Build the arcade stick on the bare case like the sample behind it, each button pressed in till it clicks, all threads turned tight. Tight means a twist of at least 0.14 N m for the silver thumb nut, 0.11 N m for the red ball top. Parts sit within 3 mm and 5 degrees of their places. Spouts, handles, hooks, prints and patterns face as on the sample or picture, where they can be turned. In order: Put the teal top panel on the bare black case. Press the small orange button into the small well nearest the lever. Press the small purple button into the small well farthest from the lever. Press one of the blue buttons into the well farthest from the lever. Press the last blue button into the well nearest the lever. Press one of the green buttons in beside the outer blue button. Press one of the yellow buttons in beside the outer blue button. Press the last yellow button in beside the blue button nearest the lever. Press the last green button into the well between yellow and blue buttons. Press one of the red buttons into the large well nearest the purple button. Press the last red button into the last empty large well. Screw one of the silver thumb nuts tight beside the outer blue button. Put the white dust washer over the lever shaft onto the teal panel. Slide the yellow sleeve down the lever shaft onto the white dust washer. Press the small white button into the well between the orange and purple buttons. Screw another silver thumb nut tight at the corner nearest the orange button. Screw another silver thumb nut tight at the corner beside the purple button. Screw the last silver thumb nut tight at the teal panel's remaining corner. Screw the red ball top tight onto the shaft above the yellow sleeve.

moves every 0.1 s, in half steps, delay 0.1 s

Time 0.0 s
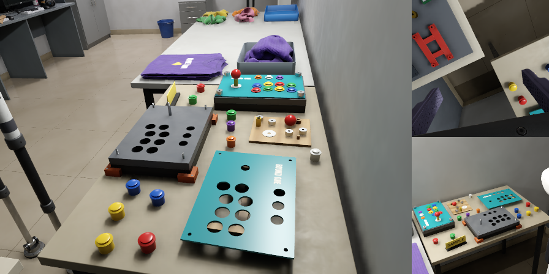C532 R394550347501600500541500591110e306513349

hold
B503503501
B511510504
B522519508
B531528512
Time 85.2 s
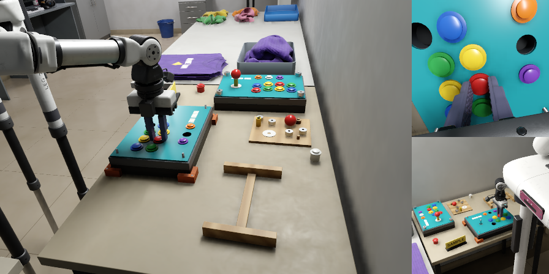C532 R461607423501600499598499480022e398527362

R500502500501500501506
hold
hold
hold
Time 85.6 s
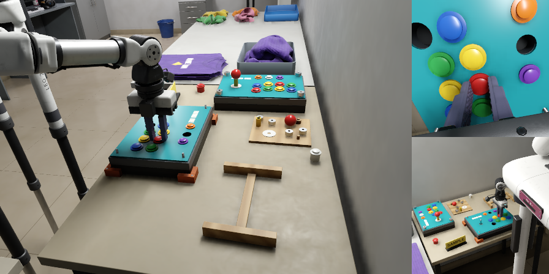C532 R461606423500600500598500480026e398527362

hold
R500498500
R501480501
R501456507
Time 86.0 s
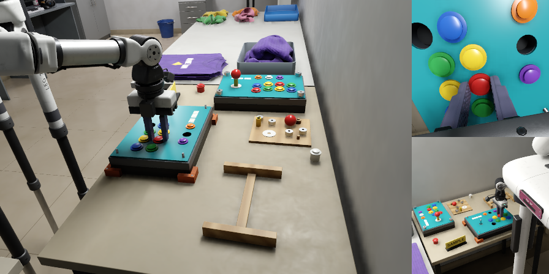C532 R461606423500600500598500480028e398527362

R506440527
R511438553
R517454577
R522476594
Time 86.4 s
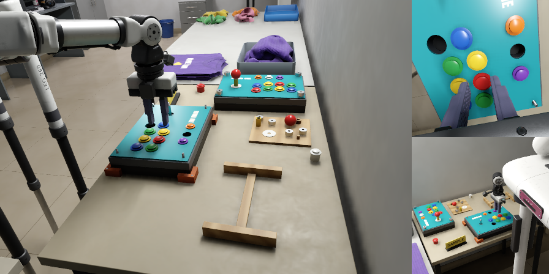C532 R462595429500600500598500480028e401521365

R524494603
R523504604
R523508604
R523508604
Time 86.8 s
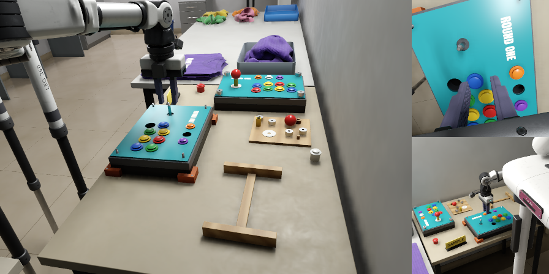C532 R467592451500600500598500480028e420519375

R523508604501500499500
R521508606
R523508604
R521508603
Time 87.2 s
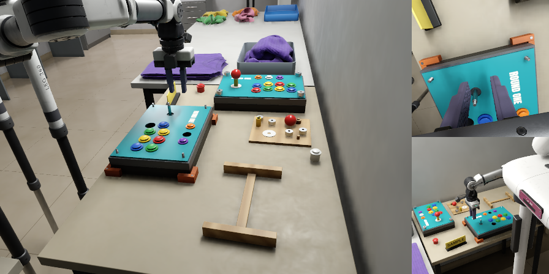C532 R472594473500600500598500480028e437520392

R521508603
R521508603
R521508603
R523508604
